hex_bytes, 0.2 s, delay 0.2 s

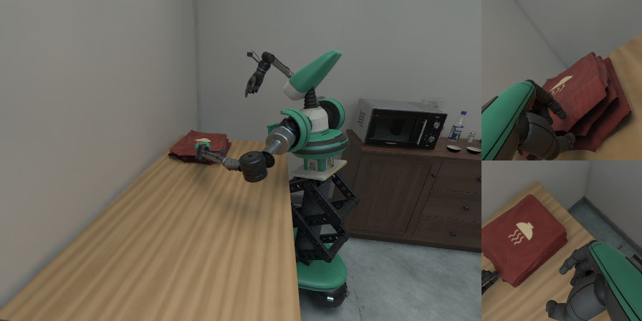R 57 268 1507, -26 73 -63, -33 54 77, 27, tips 15 18 124, 15 76 125, 6 43 74, -10 40 66, -21 39 59. L -164 581 1300, -5 83 56, 10 56 -82, 12, tips 15 -27 124, 15 -66 126, 6 -43 74, -10 -40 66, -21 -39 60. Base. Camera 1434, 2 42 91, 100 -4 0

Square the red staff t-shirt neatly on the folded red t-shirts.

800800800800800800B7A80080080080080080080080080080080080080080080080B7D98107D17FD805DF8800800800800800800800800800800800800800800800800800800
